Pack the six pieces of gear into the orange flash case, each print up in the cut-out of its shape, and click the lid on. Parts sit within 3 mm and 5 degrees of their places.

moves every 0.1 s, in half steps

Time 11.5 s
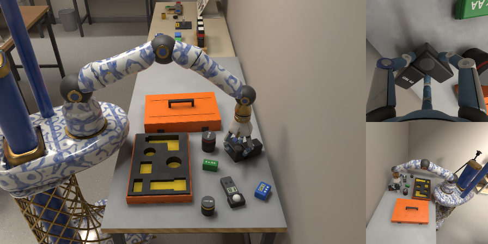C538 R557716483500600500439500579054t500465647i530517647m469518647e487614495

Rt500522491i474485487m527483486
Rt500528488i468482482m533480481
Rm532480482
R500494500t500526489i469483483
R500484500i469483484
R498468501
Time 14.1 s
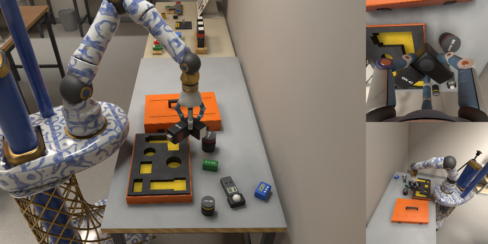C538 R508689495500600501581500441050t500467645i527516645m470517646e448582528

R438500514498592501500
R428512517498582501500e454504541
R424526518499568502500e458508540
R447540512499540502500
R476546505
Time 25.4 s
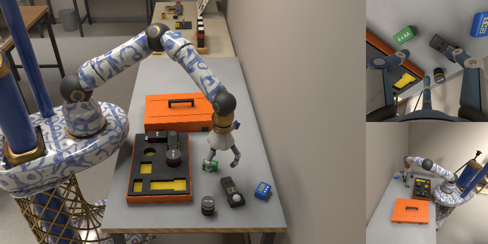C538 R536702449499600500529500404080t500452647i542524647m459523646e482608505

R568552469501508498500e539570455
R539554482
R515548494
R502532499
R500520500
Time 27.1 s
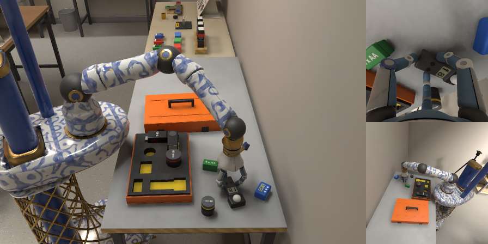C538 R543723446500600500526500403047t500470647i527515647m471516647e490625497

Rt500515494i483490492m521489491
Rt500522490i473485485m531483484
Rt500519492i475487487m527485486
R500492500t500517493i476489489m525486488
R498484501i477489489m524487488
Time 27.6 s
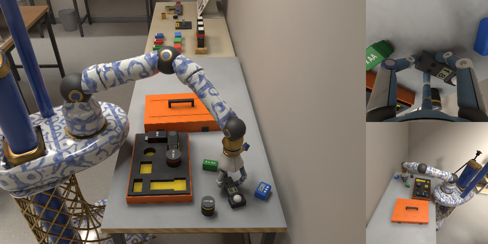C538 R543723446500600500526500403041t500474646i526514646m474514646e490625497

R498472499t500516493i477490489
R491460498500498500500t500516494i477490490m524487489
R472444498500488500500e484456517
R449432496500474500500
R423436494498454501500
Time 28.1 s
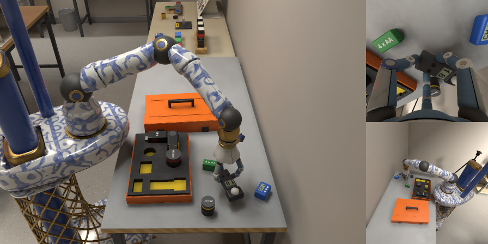C538 R537711446500600501534500406041t500474646i526514646m473515647e486614500

R403450491498436501500t500515494i478490490m523488489
R389464491501426502500t500514495m523489490
R384472491501422502500i479491491e447420491
R384476491501422502500
R384476491499422502500
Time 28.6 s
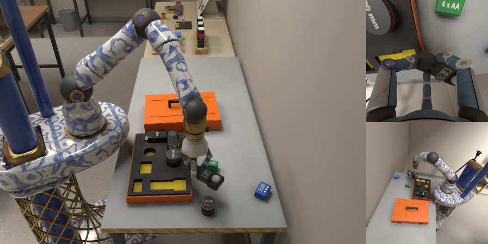C538 R509701443501600500584499446042t500474646i526514646m474515647e472592499

R384478491499424502500t500513495i479492491m521489490
R386484490501428502500
R395500490501444504500t500512495
R410518491501462502500m523489490e472478471
R444534496499482502500e501500477
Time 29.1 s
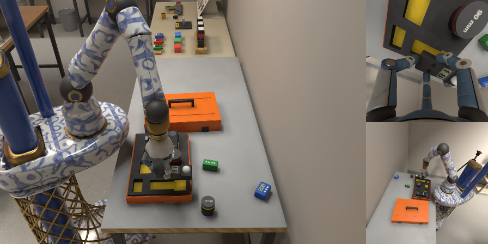C538 R481700440501600500600499499042t500474646i525515646m473515647e458577489

R479542498e519514480
R496534499e523518485
R500522500t500513495i479492491m524489489e514512492
R499512502e507506494
R500506500e503504497
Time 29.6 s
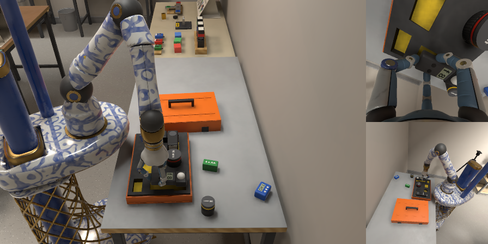C538 R478708439500600500600500501042t500474646i525515646m473515647e462580485

hold
hold
hold
R496502499501498496500
R491506498500498494500
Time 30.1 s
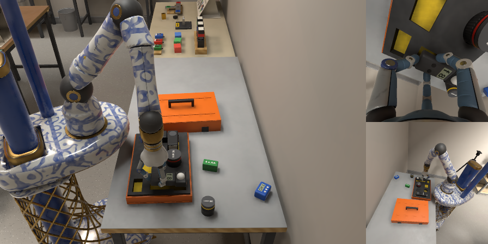C538 R478709439501600500600499501042t500474646i525515646m473515647e462580484

R493508496498498494500
R498510499
R500514500
R500516500
R500510500
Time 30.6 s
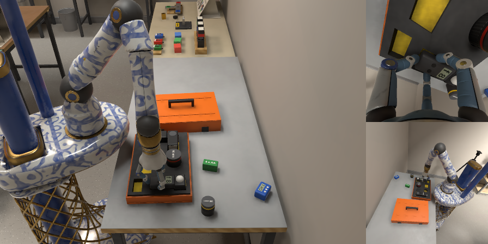C538 R477712439503600499600497502042t500474646i525515646m473515647e462581481

R500506500
Rt500512495i478493490m524490489
hold
hold
R498500501t500509497i483493493m519492492
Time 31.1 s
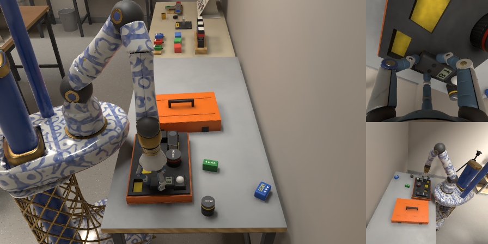C538 R477713439503600499600497502042t500475645i525516646m473516647e463581480

R500502500t500503499i494498498m507497498
R500504500t500499500i501500500m499500500
Rt500498500i501500500m499500500
R500496500t500498500i501501500m499500500
R500488500t500498500i501501500m499501500
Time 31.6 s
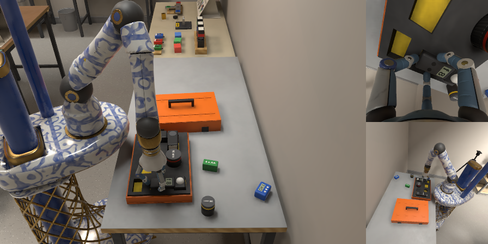C538 R477713439503600499600497502047t500472646i528516647m471516647e463581480

R504472501t500494500i504503500m496503500
R515456500t500487501i509505500m491506500
R545450497500494500500t500483501i513507500m488507500
R578454495499488498500t500487501
R603470494497478497500
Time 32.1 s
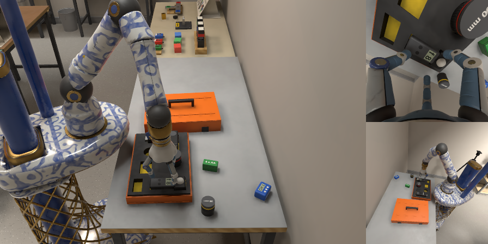C538 R486703438504600499600496506075t500455647i539523647m460523647e460579486

R611486494496468495500t500497500e533528513
R615496493496462493500e539534503
R617498494495460491500e539534497
R617498492493460492500e537536491
R617498492493460492500e536540489
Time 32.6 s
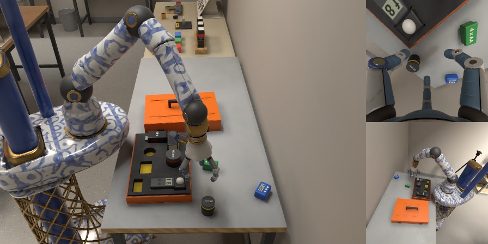C538 R520701437509599497590493542080t500452647i541524647m458524647e470588488

R617500494493460492500
R617500494493460492500
R617500492491460492500
R617500492491460492500
R617502492491464492500
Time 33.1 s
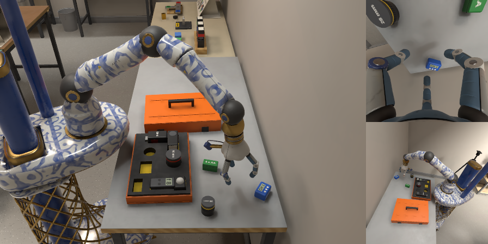C538 R551701436516599495569493572080t500452647i541524647m458524647e481602483

R617506492492468494500
R607522493494476495500
R588540493496486495500
R551548495498494494500
R518546497
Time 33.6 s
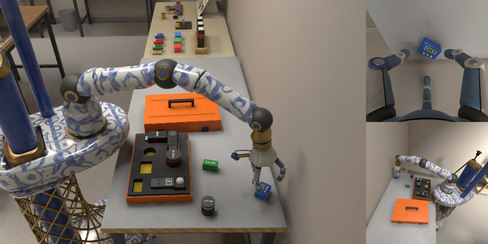C538 R572709435519598493557495582080t500452647i541524647m458524647e490625474

R504534499
R501522498
hold
hold
R498500501
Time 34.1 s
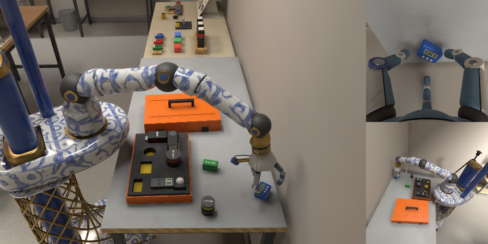C538 R572713435520598493557494582080t500452647i541524647m458524647e490628474

hold
hold
R498516501t500503500i498499500m502499500
R496532501t500509500i493496500m507496500
R496540501500498500500t500512500i490494500m510494500
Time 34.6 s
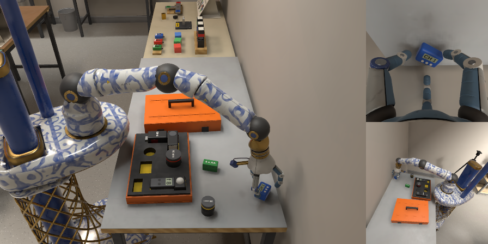C538 R572717435520598493557494582071t500458647i538522647m462522647e490629474

R496536499t500512500i490494500m511494500
R498526499t500511500i490494500m511494500
R500516500t500506500i496497500m505497500
Rt500504500i496497500m505497500
R500502500t500505498i493497498m508496497
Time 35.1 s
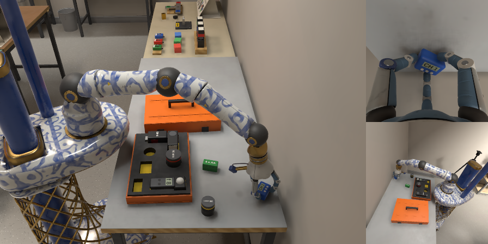C538 R572722435520598494556494583048t500470647i529516647m472516647e491632473

Rt500515494i481490492m520489491
Rt500522490i473485486m528484485
R500494500t500518492i475487488m525486488
R500488500t500517493i476488489m523487489e500496508
R498482501t500516494
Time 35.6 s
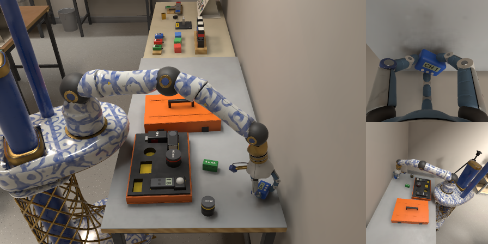C538 R572721435520598494556494583043t500473645i527515646m474515646e491632474

R497478503
R485472506
R474468510
R466478512501500502500i477488490m523488490
R469490509
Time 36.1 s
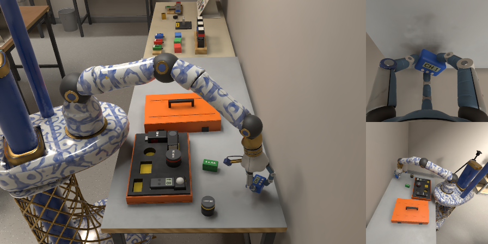C538 R566715437520598494556494583043t500473646i527515646m474515646e489622478

R481498506
hold
Rt500515494i477489490m522489490
hold
R500498500 B499500500
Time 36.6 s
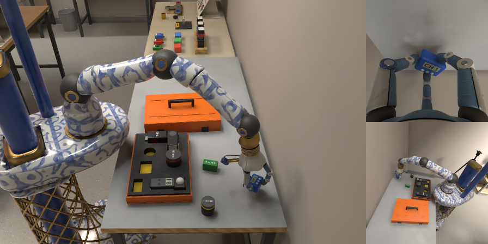C538 R564715437519598494556494583043t500473645i527515646m474515646e488620479

B493504500
B482511500
B470517500
B464520500
B465520499
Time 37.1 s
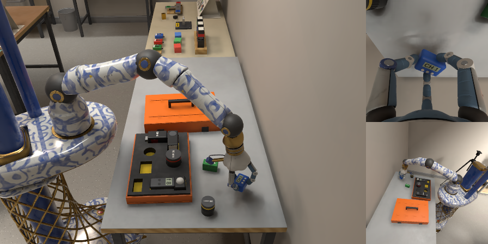C538 R549715438519598494556494582043t500473645i527515646m474515646e476620480

B472516499
B484509500
hold
hold
hold
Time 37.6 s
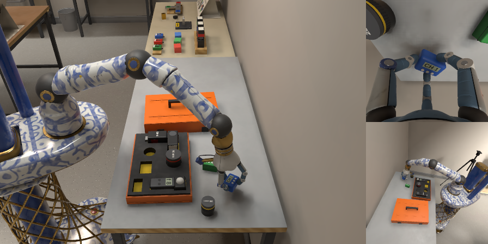C538 R543715438519598494556494582043t500473645i527515646m474515646e467620480

Rm523490490
hold
hold
R498476501
R492452502500502500500
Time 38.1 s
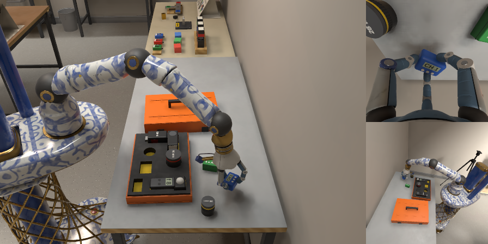C538 R543712438519598494556494582043t500473645i527515646m474515646e467618480

R470434511500516500500
R446430520500534500500
R428442526500558500500i476490489
R419462528500576500500
R419480528500586500500e473466585
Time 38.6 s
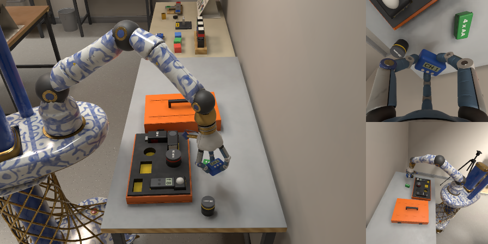C538 R526698444516598486587493548043t500473645i527515646m474515646e458601493

R421486528500588500500
R421488528500588500500
R421490528501588502500
R421490528501588502500
R421492528500590500500e483506561
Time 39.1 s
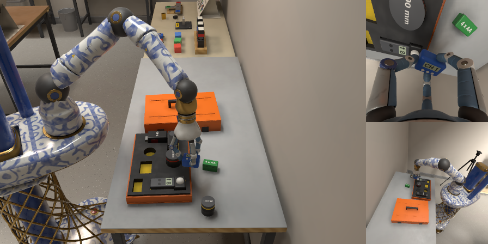C538 R505695450502598480595492471043t500473645i527515646m474515646e452596511

R420490526502590499500e482508558
R422490525502588499500
R422490525502588501500
R420492526502588501500
R416496527502588501500e484504536
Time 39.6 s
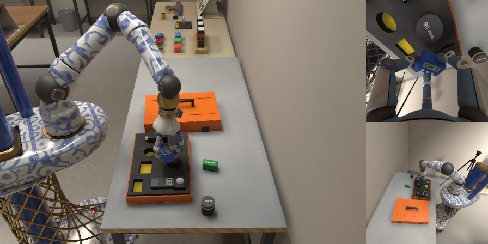C538 R483693457489598486544493411043t500473645i527515646m474515646e446597523

R414502528502584499500e484506536
R418524527502566499500
R428548524501546502500
R456556513501524502500
R483552507501508502500
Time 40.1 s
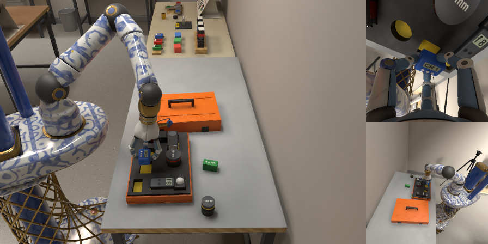C538 R466703463484599494501494400043t500473645i527515646m474515646e444599529

R498536501
R500522500t500514495i475491489m523491491
R500512500
R500506500
hold
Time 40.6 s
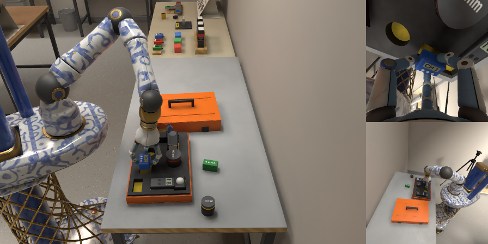C538 R466708463484598494501494400043t500473645i526516646m474516646e447602528

R500500500t500513495i477490490
Rt500512496i478491491m522491491
Rm522492491
R500500500t500511496
R500504500
R500510500t500510496i479492491m520492492
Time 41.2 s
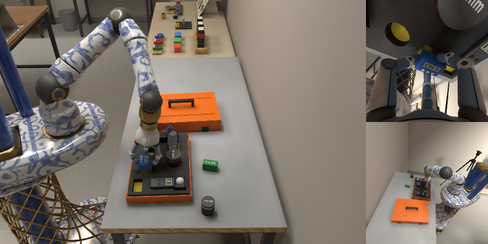C538 R466709463484598494501494400043t500473646i527516646m474516646e447602528

R500518500i480492492
R500520500t500509497m519493493
R500516500
R500508500
R500502500
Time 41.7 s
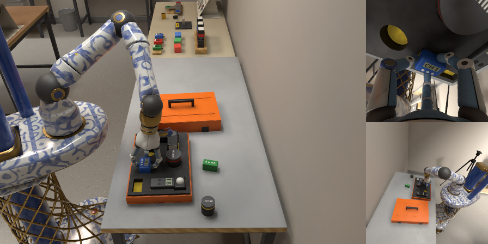C538 R466713463484598494501494400044t500473646i527516646m474516646e449604528

hold
Ri481493492
Rt500509497
R500500500t500506498i485494495m514495495
R500502500t500502500i495498499m505498499
R500504500t500499500i501500500m499500500
Rt500499500i501501500m499501500
R500502500t500498500i501501500m499501500
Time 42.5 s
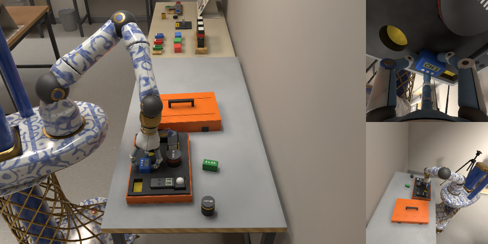C538 R466713463484598494501494400048t500471646i528517646m471517647e450604528

R500498500t500498500i502501500m499501500
R500490500t500493500i505503500m496503500e496500507
R500470500t500489500i509505500m492504500
R504450501500498500500i506503500m494503500
R528436502
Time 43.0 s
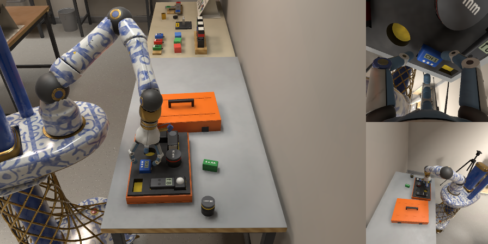C538 R467706463484599494502494400066t500460646i536521646m465521647e447602529

R555432502501496498500t500498500
R587452503503492495500e506500492
R608478505504488493500e526518482
R619496506506484492500e536528473
R621500508506484492500e538530468
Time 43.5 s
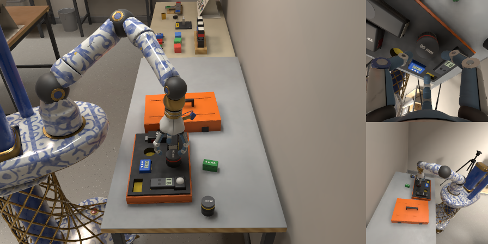C538 R493697465489599496512497401067t500459646i536521646m464521647e450603526

R619500506505486490500e539532463
R621500506505486488500e538532459
R621502508507484488500e539538457
R617508507505484488500
R597536504503488491500
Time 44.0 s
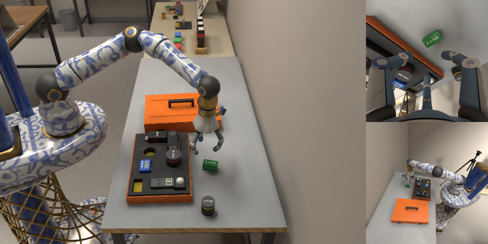C538 R524698467497600499525499403067t500459646i536521646m464521647e460613515

R572562504504494493500
R540568503
R513560502501498496500
R500540500
R500522500
